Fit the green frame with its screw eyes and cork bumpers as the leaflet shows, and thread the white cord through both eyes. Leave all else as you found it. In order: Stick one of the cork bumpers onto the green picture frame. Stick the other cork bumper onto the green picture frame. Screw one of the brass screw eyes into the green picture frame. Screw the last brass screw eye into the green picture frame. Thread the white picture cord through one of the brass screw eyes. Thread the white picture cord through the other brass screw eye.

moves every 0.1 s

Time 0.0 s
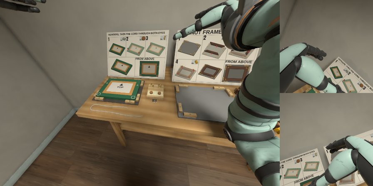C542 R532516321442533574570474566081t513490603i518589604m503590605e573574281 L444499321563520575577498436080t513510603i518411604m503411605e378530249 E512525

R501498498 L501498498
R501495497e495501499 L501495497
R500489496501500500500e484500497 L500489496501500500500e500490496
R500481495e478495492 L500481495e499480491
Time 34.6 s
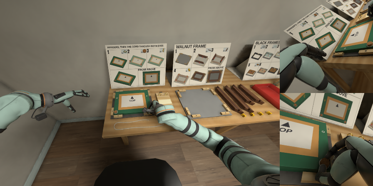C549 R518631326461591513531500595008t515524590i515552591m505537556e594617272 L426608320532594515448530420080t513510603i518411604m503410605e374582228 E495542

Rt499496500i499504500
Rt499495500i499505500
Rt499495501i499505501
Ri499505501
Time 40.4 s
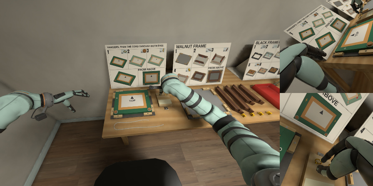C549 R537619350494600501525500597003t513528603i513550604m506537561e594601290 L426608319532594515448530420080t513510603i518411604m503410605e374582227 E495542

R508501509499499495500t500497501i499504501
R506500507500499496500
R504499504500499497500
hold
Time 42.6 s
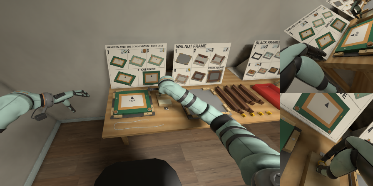C549 R538627355500600500525500597002t513529604i514550605m506537562e592601291 L426608319532594515448530420080t513510603i518411604m503410605e374582227 E495542

Rt500503500i500496500
Rt500503500
Rt500503500i500496500
Rt500503500i501496500
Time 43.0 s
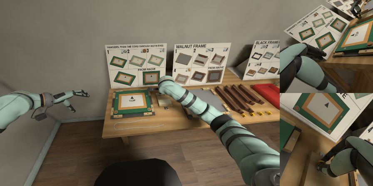C549 R538627355500600500525500597000t513532604i514546605m506537562e592601291 L426608319532594515448530420080t513510603i518411604m503410605e374582227 E495542

Rt500503500i501496500
Rt500503501
Rt500504500
Rt500503499i500496499
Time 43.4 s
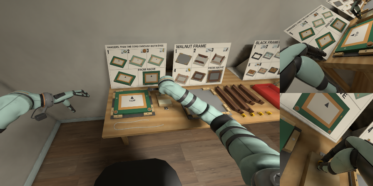C549 R538627355500600500525500597000t513534605i514544606m506537562e592601291 L426608319532594515448530420080t513510603i518411604m503410605e374582227 E495542

Rt500504498i500495498m500500498
hold
Rm500500498
hold
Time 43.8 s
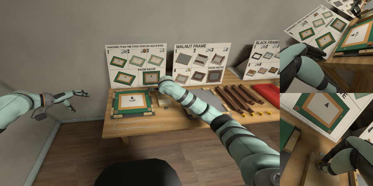C549 R538627355500600500525500597000t512534604i514542605m506537560e592601291 L426608319532594515448530420080t513510603i518411604m503410605e374582227 E495542

R501497499m500500499
R500495499
R496490499500497500500
R491486498500493500500
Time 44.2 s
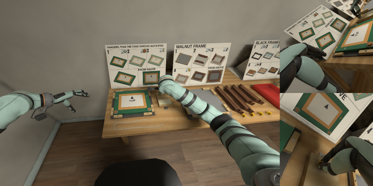C549 R537625354500600500524500597000t512534604i514542605m506537559e592601291 L426608319532594515448530420080t513510603i518411604m503410605e373582227 E495542

R484483497500488500500
R476482496500483500500
R468484496500477500500
R461489495500473500500
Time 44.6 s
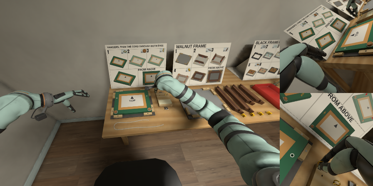C549 R527618353501600500498500600000t512534604i514542605m506537559e589597295 L426608319532594515448530420080t513510603i518411604m503410605e373582227 E495542

R457493495500470501500
R456496495500468501500
R455498494500468501500
R455498494500468501500
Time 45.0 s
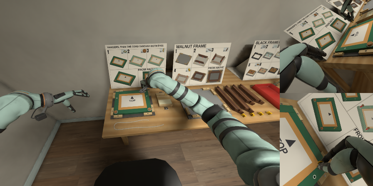C549 R507617351501600500454500589000t512534604i514542605m506537559e582595299 L426608319532594515448530420080t513510603i518411604m503410605e374582227 E495542

R454499495500467501500
R454499495500467501500
R455499494500468501500
R456500494500469501500
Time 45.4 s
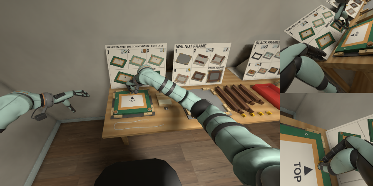C549 R487617348501600500417501556000t512534604i514542605m506537559e570592303 L426608319532594515448530420080t513510603i518411604m503410605e374582227 E495542

R458503495500470501500
R462506495500472501500
R468508495500477501500
R475509496500482500500
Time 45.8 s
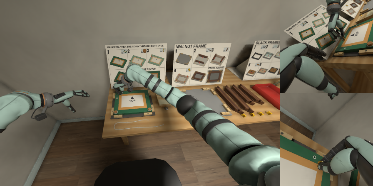C549 R470620346500600499402500518000t512534604i514542605m506537559e553588305 L426608319532594515448530420080t513510603i518411604m503410605e374582227 E495542

R484507497501488500500
R492504498501493501500
R497501499
hold
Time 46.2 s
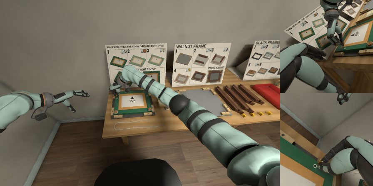C549 R465623346500600500400500505000t512534604i514542605m506537559e547587304 L426608319532594515448530420080t513510603i518411604m503410605e374582227 E495542

hold
hold
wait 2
R503498499
hold
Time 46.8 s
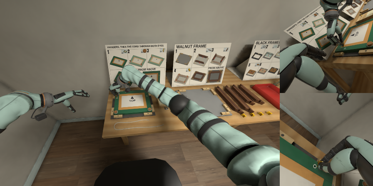C549 R465623346500600500400500506000t512534604i514542605m506537559e547587304 L426608319532594515448530420080t513510603i518411604m503410605e374582227 E495542

hold
hold
R500500498499502500500
R499501497499503500500
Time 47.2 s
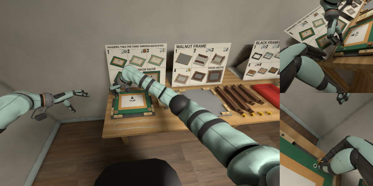C549 R465623346500600499400500507000t512534604i514542605m506537559e547587304 L426608319532594515448530420080t513510603i518411604m503410605e374582227 E495542

R500502498500503501500
R501501499500502501500
R501501499500501500500
hold
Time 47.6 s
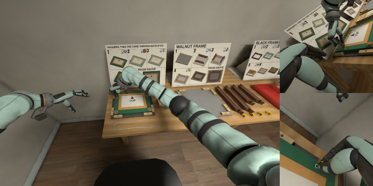C549 R465624346499600499401499510000t512534604i514542605m506537559e547588304 L426608319532594515448530420080t513510603i518411604m503410605e374582227 E495542

R501500499
R501500499
hold
R501499498500502500500
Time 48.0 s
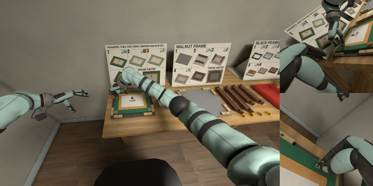C549 R465625346499600499401499510000t512534604i514543605m506537559e547588304 L426608319532594515448530420080t513510603i518411604m503410605e374582227 E495542

R501499499500512500500
R501499499500523500500
R502499499500534500500
R502499499501542500500e503511495
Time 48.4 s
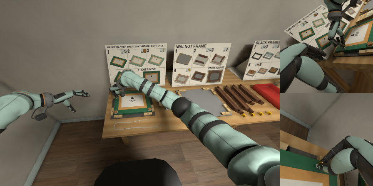C549 R465625346500600499409500542000t512534604i514542605m506537559e551590303 L426608319532594515448530420080t513510603i518411604m503410605e374582227 E495542

R501499498501545500500
R501499499501544501500
R501499499501535501500
R501499499501523500500
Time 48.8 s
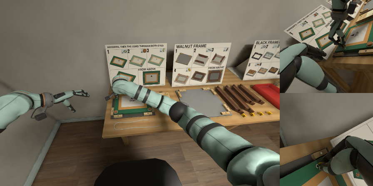C549 R465625346498600500450499587000t511534604i514542605m506537559e547594300 L426608319532594515448530420080t513510603i518411604m503410605e374582227 E495542

R501498499500512499500
hold
hold
hold
Rt502502500i501498500
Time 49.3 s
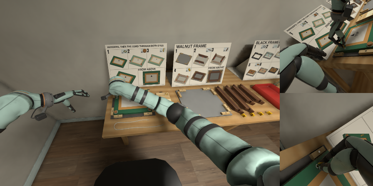C549 R465625346499600500459500591000t511534604i514542605m506537559e544595299 L426608319532594515448530420080t513510603i518411604m503410605e374582227 E495542

Rt502497500i500504501m500500501
Rt502491500i499511500m500500503
Rt501490500i498514500
Rt501490500i499511500
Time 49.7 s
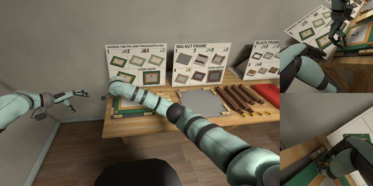C549 R465625346499600500459500591003t513528604i514550605m506537562e544595299 L426608319532594515448530420080t513510603i518411604m503410605e374582227 E495542

Rt500495500i499506500
hold
hold
R501499499500498500500
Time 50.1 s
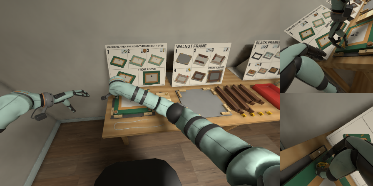C549 R465625346499600500459500591011t513523604i513556605m506537562e544595299 L426608319532594515448530420080t513510603i518411604m503410605e374582227 E495542

R501499499500496500500
R501498499500491500500
R501498499500484500500
R501498499500480500500
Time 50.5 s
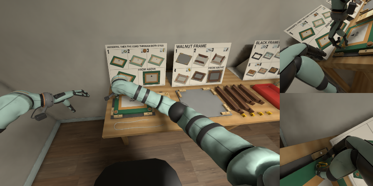C549 R465625346500600500443500582011t513523604i513556605m506537562e547594300 L426608319532594515448530420080t513510603i518411604m503410605e374582227 E495542

R501498499500478500500
R501498499500478500500
R501499499500480500500
R501498499500486500500
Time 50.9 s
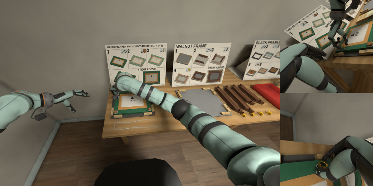C549 R465625346500600500421500561011t513523604i513556605m506537562e550592302 L426608319532594515448530420080t513510603i518411604m503410605e374582227 E495542

R501498499500494500500
R501498499
hold
hold
R504496497
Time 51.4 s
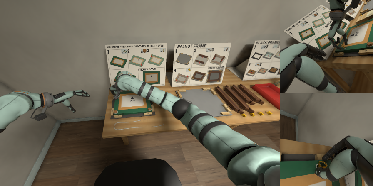C549 R465625345500600500419500559011t513523604i513556605m506537562e550592302 L426608319532594515448530420080t513510603i518411604m503410605e374582227 E495542

R507493496
R508494498500499500500
R508497501499498500500
R509499501499498500500
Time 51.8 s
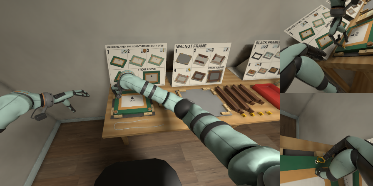C549 R468623345500600499418501557011t513523604i513556605m506537562e553592303 L426608319532594515448530420080t513510603i518411604m503410605e374582227 E495542

R509499499500498500500
R509499496500498500500i500499500
R508499493500498500500i500498500
R505498491500498500500
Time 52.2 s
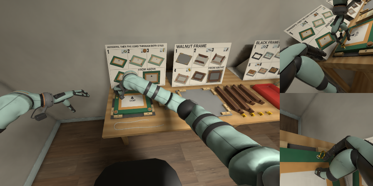C549 R471623344500600500416500555012t513523604i512557606m506537562e557593302 L426608319532594515448530420080t513510603i518411604m503410605e374582227 E495542

R502498490500498500500i500497499
R497499491500497500500
R493499493i501498499
R492499497500498500500
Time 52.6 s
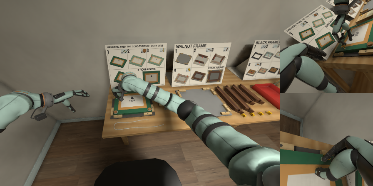C549 R469623341500600500415500552010t513523604i513553604m506537562e556594302 L426608319532594515448530420080t513510603i518411604m503410605e373582227 E495542

R492499501500498500500i500501501
R494499504500498500500i500502501
R496499506500498501500i499503501
R499498507500498501500
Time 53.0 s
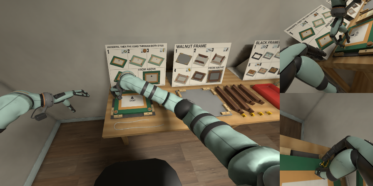C549 R466624343500600499413500549010t513523604i513554605m506537562e553592303 L426608319532594515448530420080t513510603i518411604m503410605e374582227 E495542

R502498507500498500500i499503501
R504498506500498500500i499503501
R506498505501498500500
R509499503501498500500i500502500
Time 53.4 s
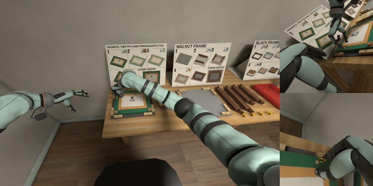C549 R468624346500600500411500546012t513523604i512557606m506537562e553591303 L426608319532594515448530420080t513510603i518411604m503410605e374582227 E495542

R510499500500497500500
R509499497i500499499
R509499494500498500500
R506499491500498500500i500497499
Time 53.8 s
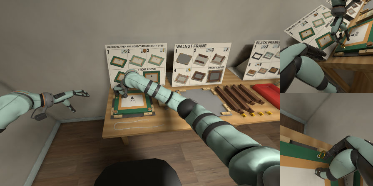C549 R471624344500600500410500543013t513523604i512558605m506537562e557592303 L426608319532594515448530420080t513510603i518411604m503410605e374582227 E495542

R503498490500498500500i500496499
R499498491500498500500
R494499492500497500500
R492499495
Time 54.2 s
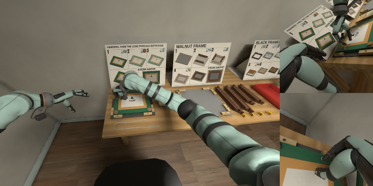C549 R470624341500600500408500540010t513523604i513553604m506537562e557593303 L426608319532594515448530420080t513510603i518411604m503410605e373582227 E495542

R492499499500498500500
R493499503500498500500i500502501
R495499505500498500500
R497499506500498500500
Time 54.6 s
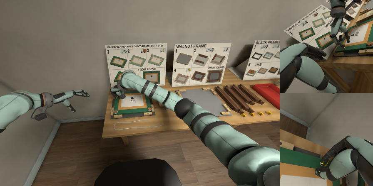C549 R467624343500600500407500537010t513523604i513554605m506537562e554592303 L426608319532594515448530420080t513510603i518411604m503410605e374582227 E495542

R500498507500498501500i500502501
R503498507500498501500
R506498506500498500500i499502500
R508498504500498500500
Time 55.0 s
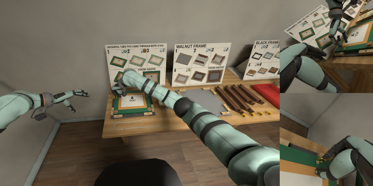C549 R468624346500600499406500534012t513523604i513557606m506537562e553590304 L426608319532594515448530420080t513510603i518411604m503410605e374582227 E495542

R509499502501498500500
R510499498501498500500
R509499495500498500500
R507499493500498500500i500498500
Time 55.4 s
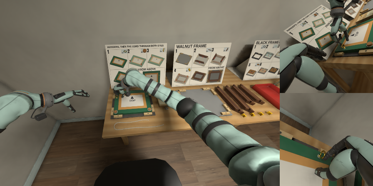C549 R471624346500600500405500532012t513523604i512558606m506537562e556591303 L426608319532594515448530420080t513510603i518411604m503410605e374582227 E495542

R505498490500498500500i501497500
R501498490500497500500
R496499491i501497499
R493499494499498500500
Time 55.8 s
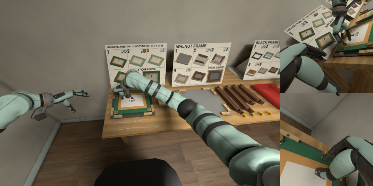C549 R470624342500600500404500528010t513523604i513553605m506537562e557592303 L426608319532594515448530420080t513510603i518411604m503410605e373582227 E495542

R491499498500498500500
R492499501500498500500
R494499503500498500500i499503501
R497498506500498500500i499504501
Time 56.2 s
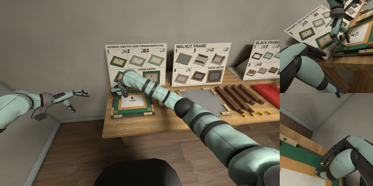C549 R467624343500600500403500526010t513523604i513553605m506537562e553591303 L426608319532594515448530420080t513510603i518411604m503410605e374582227 E495542

R499498507500498500500
R502499507500498500500i499503501
R505499507501498500500i499503501
R507498505501498500500
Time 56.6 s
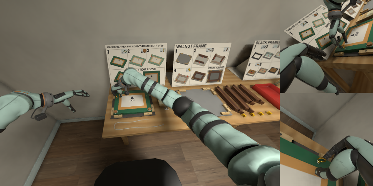C549 R468625346500600500402500522012t513523604i512557606m506537562e551590304 L426608319532594515448530420080t513510603i518411604m503410605e374582227 E495542

R509498503500498500500
R510499500500498501500
R509499497500498500500
R508498493500498500500i501498499
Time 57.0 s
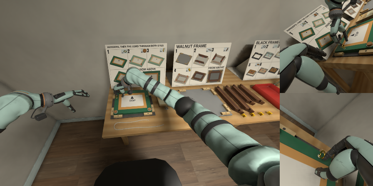C549 R471625346500600500402500519013t513523604i512558606m506537562e554590304 L426608319532594515448530420080t513510603i518411604m503410605e374582227 E495542

R506498491500498500500i501497499
R502499490500497500500
R497499490i500498499
R493499493500498500500
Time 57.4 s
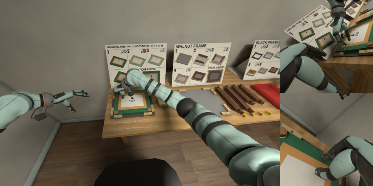C549 R471625343500600500401500516010t513523604i513554605m506537562e555591303 L426608319532594515448530420080t513510603i518411604m503410605e373582227 E495542

R492499496500497500500
R492499499
R493499502500498500500i500503501
R496499505500498500500
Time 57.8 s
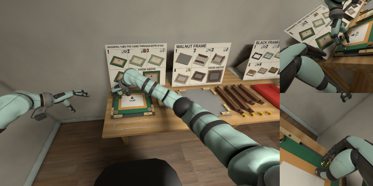C549 R467625343500600500401500512011t513523604i513554605m506537562e552590304 L426608319532594515448530420080t513510603i518411604m503410605e374582227 E495542

R499498507500498500500i500503501
R501498507500498500500
R501499506500497500500
R498501502501491501500
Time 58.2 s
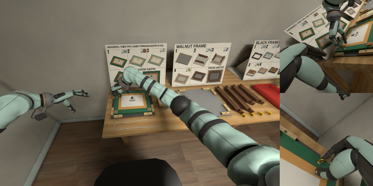C549 R467625346500600499400500507012t513523604i513556605m506537562e549588304 L426608319532594515448530420080t513510603i518411604m503410605e374582227 E495542

R494502498501486501500
R495500496500490500500
Ri500499500
hold
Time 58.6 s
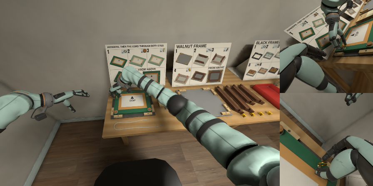C549 R465626345500600500400500495011t513523604i513556605m506537562e545587304 L426608319532594515448530420080t513510603i518411604m503410605e374582227 E495542

R502499499
hold
R501498499500499500500t500502500i500497500
R501499499500496500500t500505500i500495500
